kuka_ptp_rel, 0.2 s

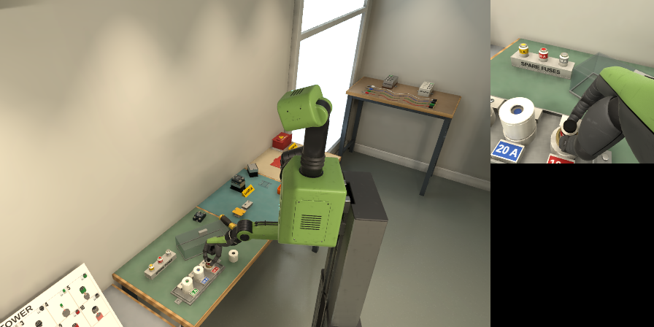R joints -23 8 113 -45 47, 394 -184 50, 26 34 -90, 84 -54 4, 6, tips 15 31 124, 15 62 125, 7 44 67, -10 41 59. Torso joints 874. Base. Camera 173 890 1219, 6 -84 -53, -100 -8 2

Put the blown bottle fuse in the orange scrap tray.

PTP_REL {A1 -0.14, A2 0.20, A3 1.47, A4 -1.33, A5 0.19}
GRIP(0.0)
SET_middle({middle_x 0.0, middle_y 0.0, middle_z -1.3})
